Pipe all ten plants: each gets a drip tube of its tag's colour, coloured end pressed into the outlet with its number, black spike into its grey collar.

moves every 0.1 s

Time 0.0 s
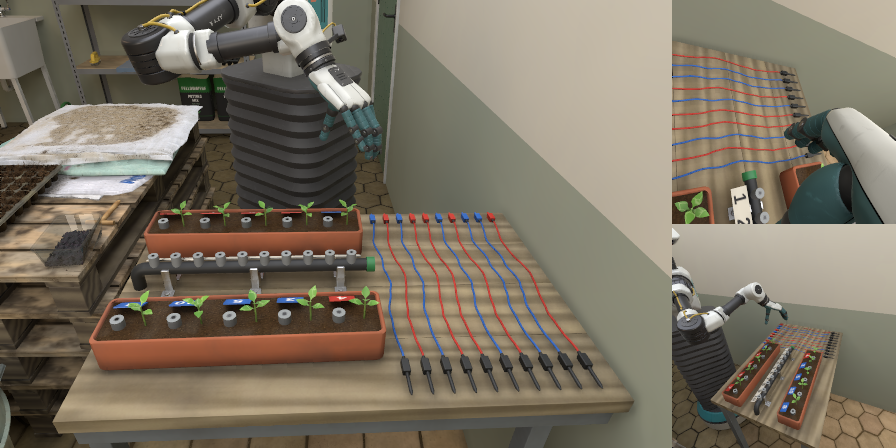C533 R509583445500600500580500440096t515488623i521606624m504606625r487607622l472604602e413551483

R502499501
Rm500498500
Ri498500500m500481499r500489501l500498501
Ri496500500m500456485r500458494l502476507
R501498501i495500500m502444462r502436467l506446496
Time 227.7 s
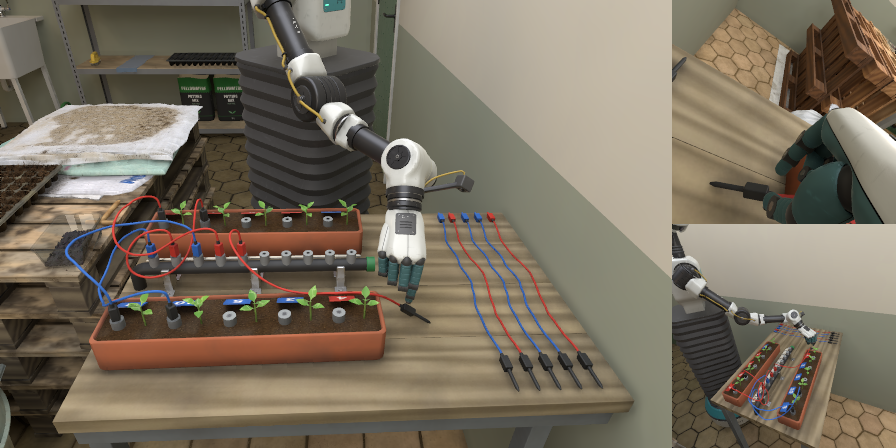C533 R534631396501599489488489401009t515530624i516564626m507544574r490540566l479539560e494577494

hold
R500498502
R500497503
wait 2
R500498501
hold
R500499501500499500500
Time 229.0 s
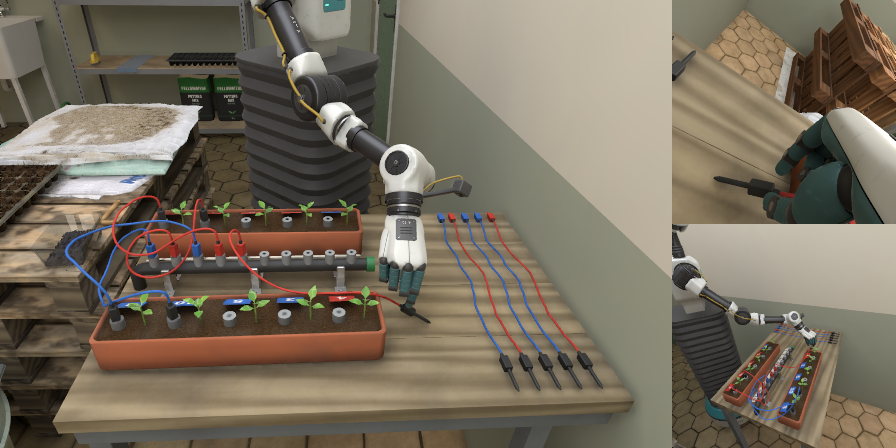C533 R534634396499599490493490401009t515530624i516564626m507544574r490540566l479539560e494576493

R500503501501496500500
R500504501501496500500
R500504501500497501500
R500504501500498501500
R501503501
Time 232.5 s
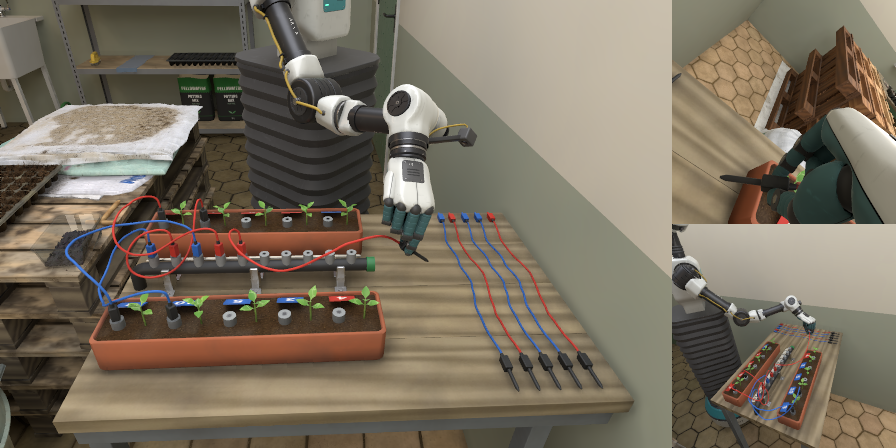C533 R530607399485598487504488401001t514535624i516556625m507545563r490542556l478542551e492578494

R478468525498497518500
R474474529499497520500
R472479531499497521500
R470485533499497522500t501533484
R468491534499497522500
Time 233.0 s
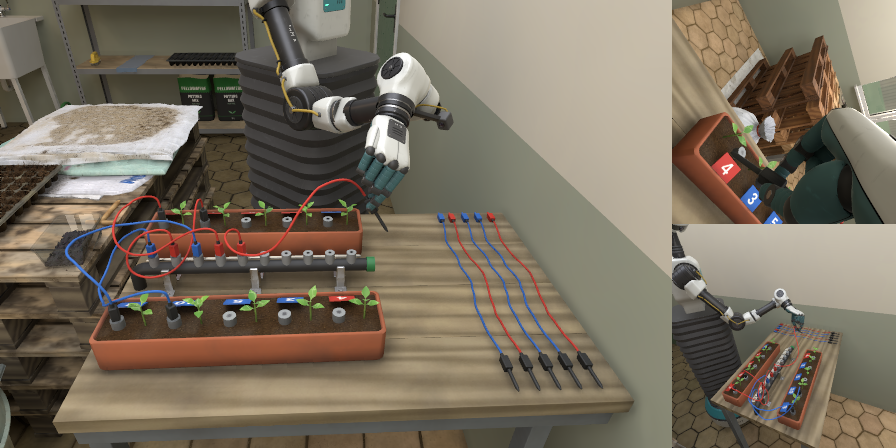C533 R515595413453586483515488402000t522535624i516556625m507545563r490543556l478542551e489585502

R467495535499497523500
R467497535499497523500
R470499532500499521500t499533484
R474499528499500519500
R481499520499500514500
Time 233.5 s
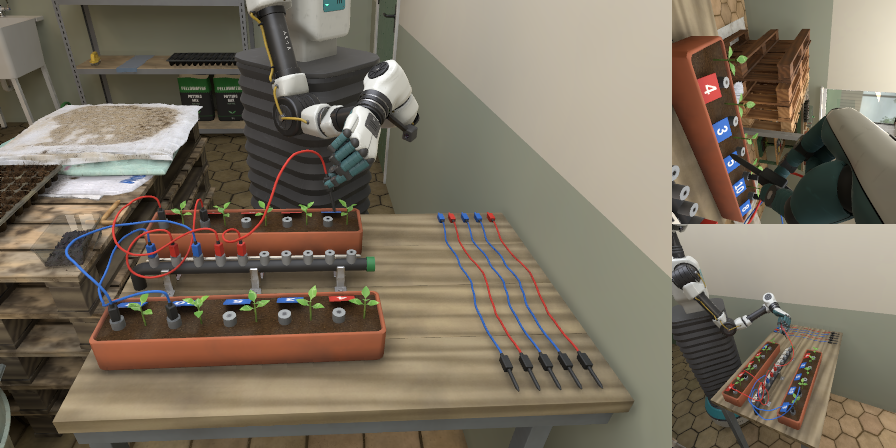C533 R498594429426564479521493403000t521535624i516556625m507545563r490543556l478542551e481593515

R488500513499500509500t498532484
R494499507
hold
hold
Ri507468483
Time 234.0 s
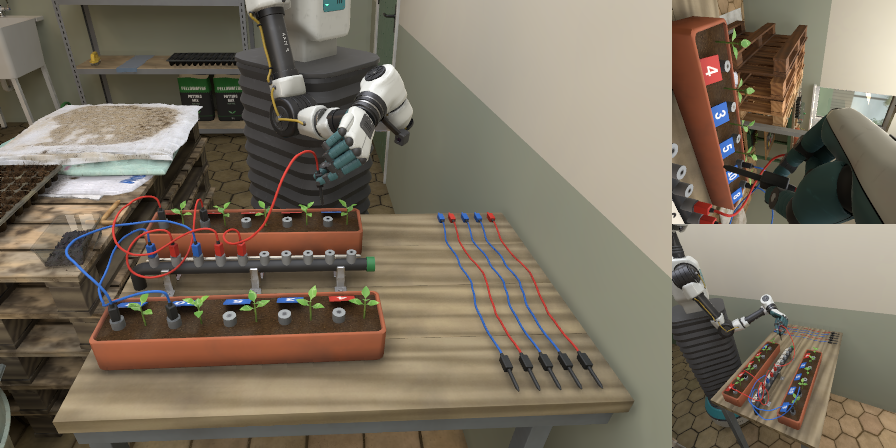C533 R496594431423560479521493403000t515536624i516557626m507545563r490543556l478542551e479595518

R500499501500500501500
hold
hold
B499501497
B495505485
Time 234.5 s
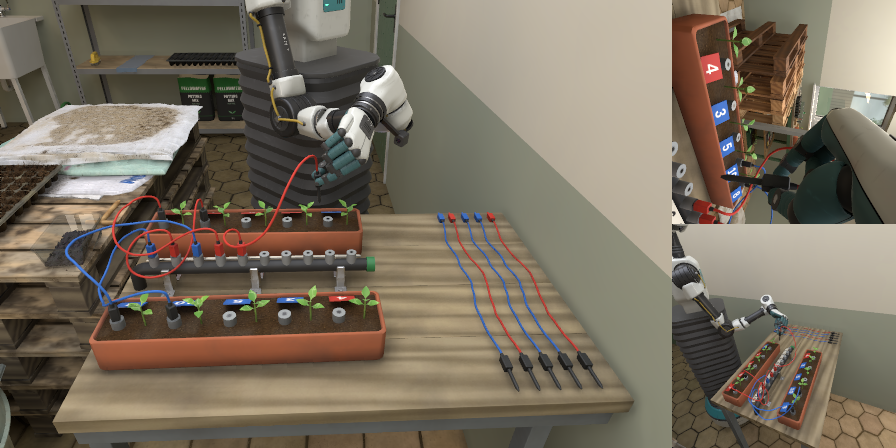C533 R495594431422559479521494402000t513536624i516557626m507545563r490543556l478542551e479595518

Rt508532485 B488510468
B482515451
B478519440
B477520438
B479518444
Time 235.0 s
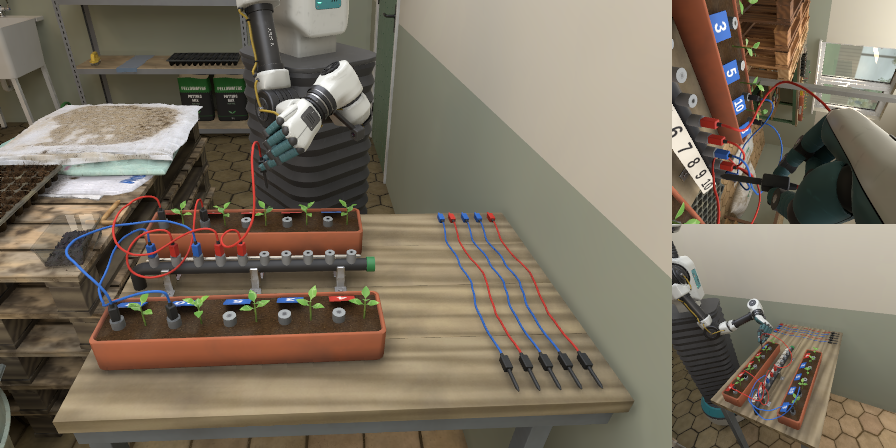C533 R466594447420559494502493400000t513536624i516557626m507545563r490543556l478542551e468595534

B484514457
B492508475
hold
hold
hold
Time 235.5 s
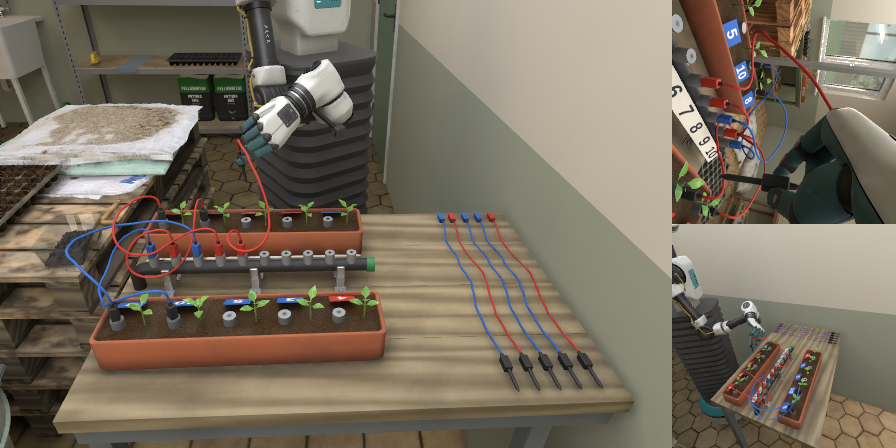C533 R457595451419559500496494400000t513536624i516557626m507545563r490543556l478542551e463595541

hold
hold
hold
Rt509532484i507469483
hold
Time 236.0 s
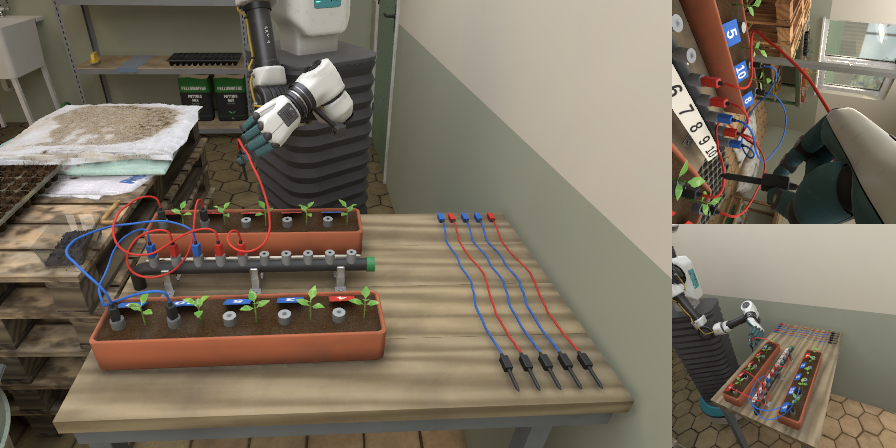C533 R457594452419559499496493400000t514536624i516557626m507545563r490543556l478542551e463595541

hold
hold
hold
hold
R501503502t503532484
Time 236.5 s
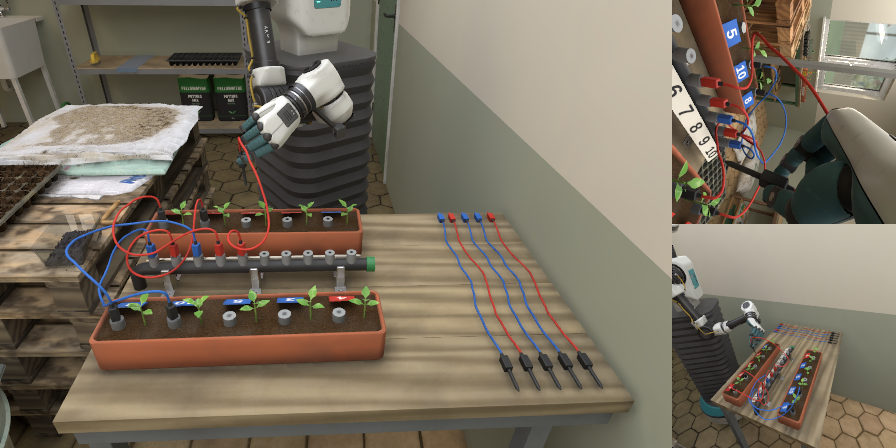C533 R457594452419559499496493400000t518536624i516557625m507545563r490543556l478542551e463595541

R500510502501499501500
R499520503501497502500
R499527504501496503500
R499532504502496503500t502533484i507467482
R500532504502496502500
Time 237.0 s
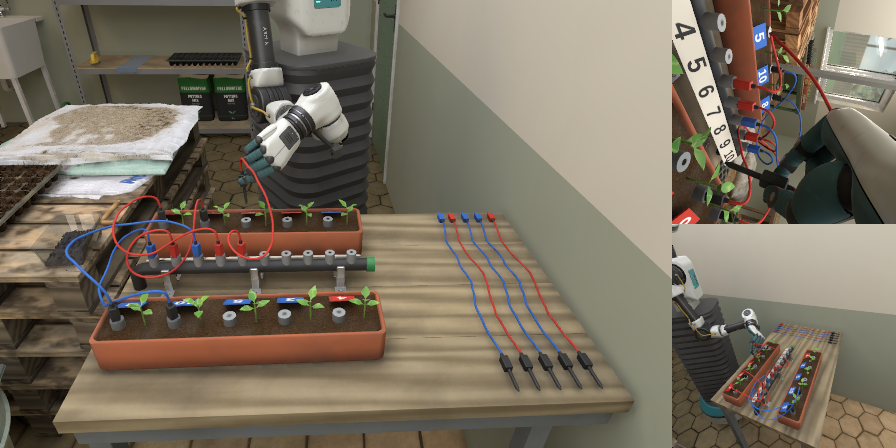C533 R457607453417556497501496400000t517536624i516557626m507545563r490543556l478542551e461597546

R500526503
R500518502500499501500
R501510501
R501505501
hold
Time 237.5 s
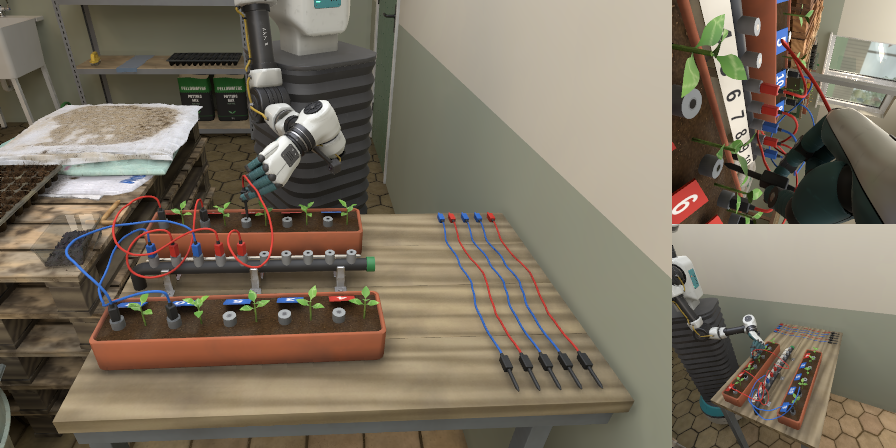C533 R457615454416555496503497400000t517536624i516557626m507545563r490543556l478542551e460597549

hold
hold
R500499500503500502500
R500500500505500504500
R500502500505500504500
R500503501504500503500
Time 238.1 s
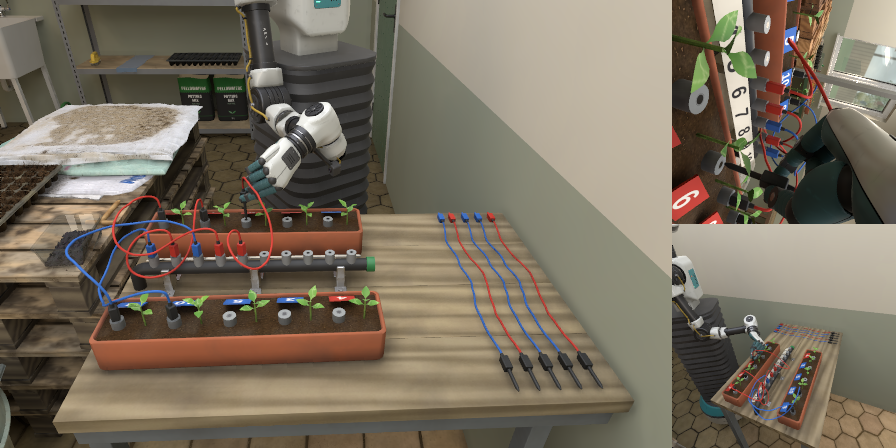C533 R456616453414552499503502400000t517536624i516557626m507545563r490543556l478542551e460597547

R500504501
R501503501
hold
hold
R500499501
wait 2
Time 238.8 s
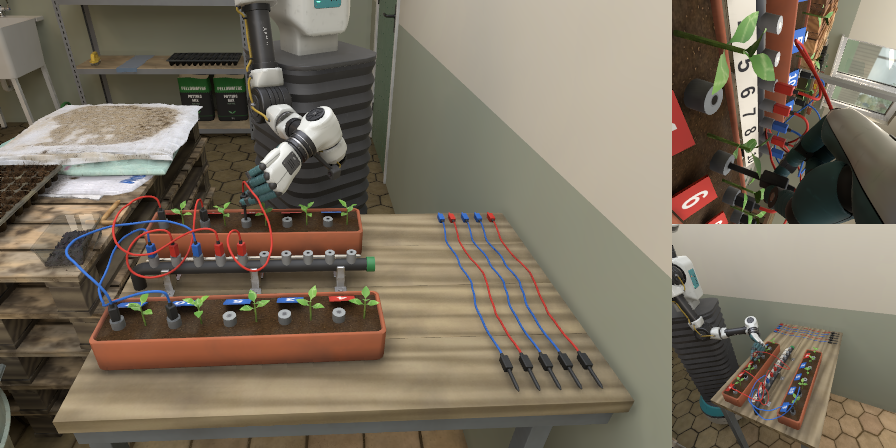C533 R456618453414551499503504400000t517536624i516557626m507545563r490543556l478542551e461597547

hold
R501501501500498500500
R501504501500497500500
R500506502500496500500
R500507502500496500500
R500507502500496500500
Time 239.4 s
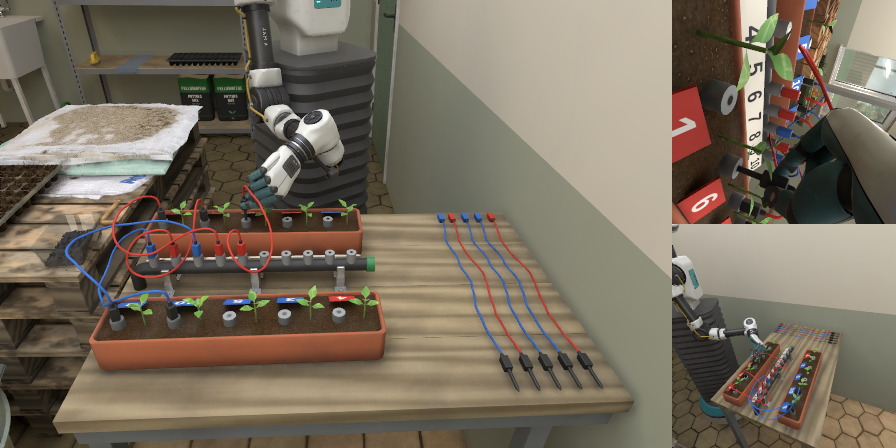C533 R456620453414551495508504400000t517536624i516557626m507545563r490543556l478542551e459598549

R501507501500497500500
R500508502500497500500
R500507502500496500500
R500506502
hold
